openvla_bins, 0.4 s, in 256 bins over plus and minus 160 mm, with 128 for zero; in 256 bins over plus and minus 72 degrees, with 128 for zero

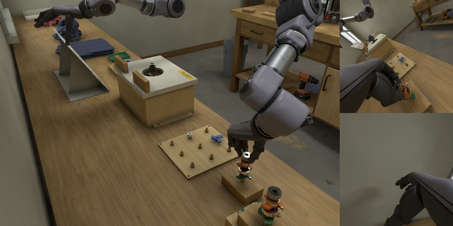R -429 -294 1007, -55 79 28, -84 -51 -20, 96, tips 15 -12 123, 26 105 124, 5 106 125, -16 106 122, -40 102 103. L 207 112 732, 3 85 53, 36 49 -80, 18, tips 16 -30 124, 22 -64 126, 5 -63 125, -12 -42 56, -28 -40 52. Base. Camera 1463, -3 -85 -53

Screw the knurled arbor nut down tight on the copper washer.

128 128 128 128 128 128 255 128 128 128 128 128 128 128 128 128 128 128 128 128 128 128 128 128 128 128 125 126 46 128 140 132 129 119 130 128 122 131 128 128 128 128 128 128 128 128 128
